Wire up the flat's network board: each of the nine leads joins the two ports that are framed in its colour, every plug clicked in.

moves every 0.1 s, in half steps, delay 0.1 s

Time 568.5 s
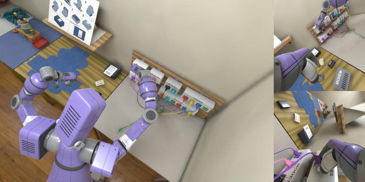C560 R527756445532579552418496557012t516528624i515567626m507543569r490540563e540725336 L412748400501600500423501437015t515475624i515432625m506457575r490460567e340746360

R499500498m500501504r500500502
R495502494505500496500
R490502487510498490500
R488504481513498488500e527494470
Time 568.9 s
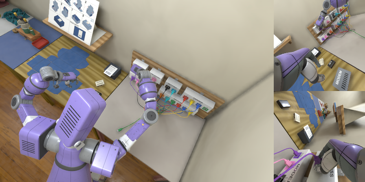C560 R526756444534577554418497557012t516528624i515566626m507543574r490540566e541725335 L412748400501600500423501437015t515475624i515432625m506457575r490460567e340746360

R487504480513498488500
R488506481512498489500
R487506482512498489500
R487506482512498489500
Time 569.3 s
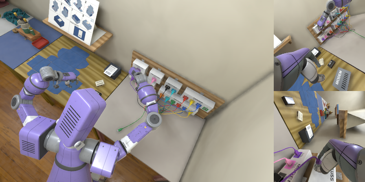C560 R524757440540567562417499555012t516528624i515566626m507543574r490540566e547724328 L412748400501600500423501437015t515475624i515432625m506457575r490460567e340746360

R487504482513498490500
R492502489
hold
hold
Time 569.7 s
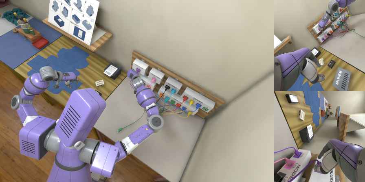C560 R522757438542562566416499554012t516528624i515566626m507543574r490540566e549725325 L412748400501600500423501437015t515475624i515432625m506457575r490460567e340746360

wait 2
Rt499504500i500494500
R501500502
Rt500504500i501494500
Rt500504500i500496500
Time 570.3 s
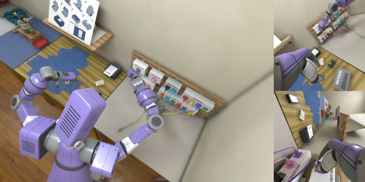C560 R522757438542562566416500554005t515532624i516560626m507543574r490540566e548725326 L412748400501600500423501437015t515475624i515432625m506457575r490460567e340746360

Ri500498500
Rt500500499i500498499
R502500503t500506498i501493497m500500499r500500499
R505500506t500501500i500501500m499500500r500500501
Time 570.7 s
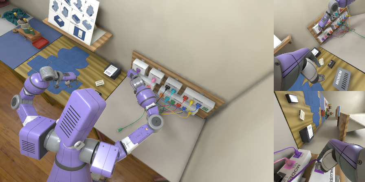C560 R522757438542562566416500554000t515535623i516556625m507543574r490540566e548725326 L412748400501600500423501437015t515475624i515432625m506457575r490460567e340746360

R504498509t500503499i500497499r500500499
R502496509t501510497i502489496m500500498r500500498
R504496509502500499500t502519493i503482492m500500497r500500497
R507496510t502520492i503483492m500500497r500500497
